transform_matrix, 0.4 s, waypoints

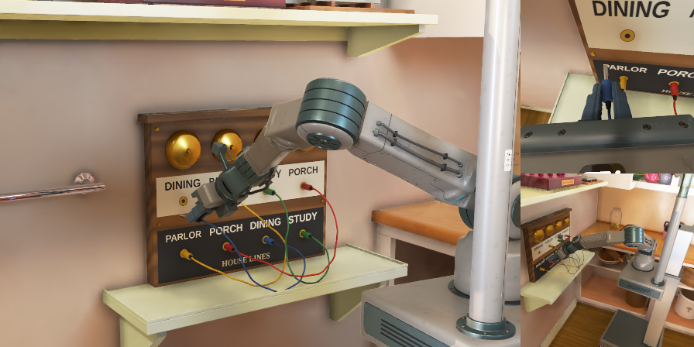R 579 375 180, 76 28 -59, 34 -94 -1, 13. Base. Camera -910 963 551, 88 -44 -17, -45 -89 0
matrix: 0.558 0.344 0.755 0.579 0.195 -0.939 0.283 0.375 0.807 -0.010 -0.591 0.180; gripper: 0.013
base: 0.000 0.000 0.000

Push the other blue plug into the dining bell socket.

matrix: 0.583 0.120 0.804 0.607 0.069 -0.993 0.099 0.363 0.810 -0.002 -0.587 0.202; gripper: 0.000
